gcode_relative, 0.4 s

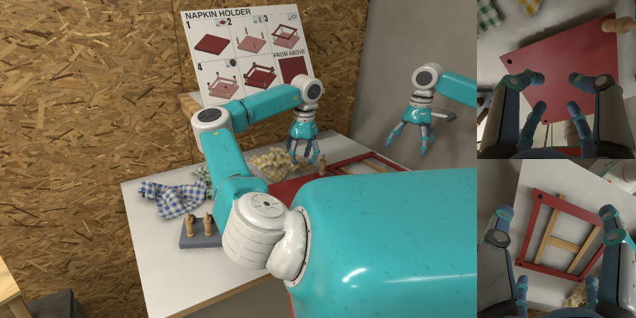R 537 -268 160, -1 1 -100, -1 100 1, 126, tips 0 -73 123, 72 0 123, 0 72 123, -72 0 123. L 483 99 157, 0 0 -100, 70 -72 0, 46, tips 0 30 123, 29 0 123, 0 -29 123, -30 0 124. Base. Camera -308 307 603, 87 -2 -49, -4 -100 -4

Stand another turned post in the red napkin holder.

T2 G91 G1 X-47.2 Y59.8 Z-2.3 A0.0 B0.0 C0.0 S45.9
